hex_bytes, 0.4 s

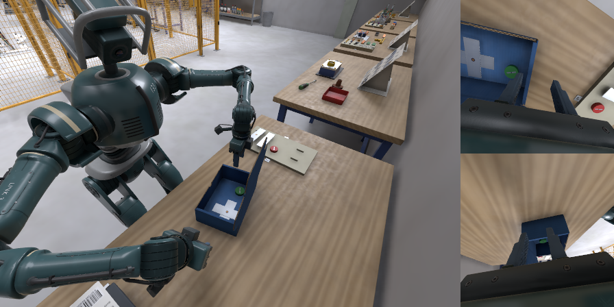R -59 564 258, 23 83 51, -92 2 38, 34. L 61 578 611, 1 100 1, 38 -1 92, 52. Base. Camera 697, 3 67 74, 100 -5 0

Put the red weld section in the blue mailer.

800800800800800800B207BACA982080780B800866800800800
